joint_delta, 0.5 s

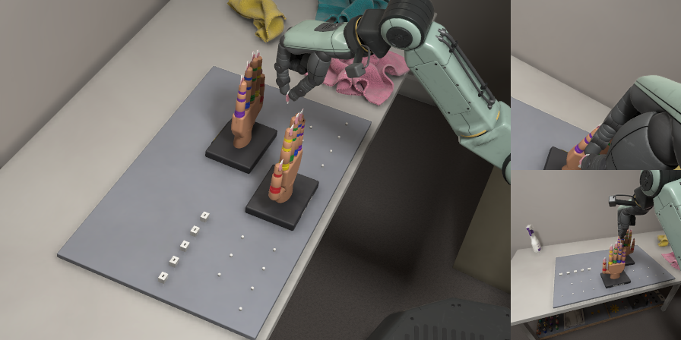R joints -1 0 136 -19 -93 21, 536 -45 255, 17 -5 -98, 87 -46 17, 0, tips 19 48 148, 22 65 150, 8 54 76, -14 51 68. Torso joints 630. Base. Camera 523 1120 1154, 3 -73 -69, -98 -14 10

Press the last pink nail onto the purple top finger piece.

R506429520502545511500t501509497i501493498m500499500r500500500 B500500500
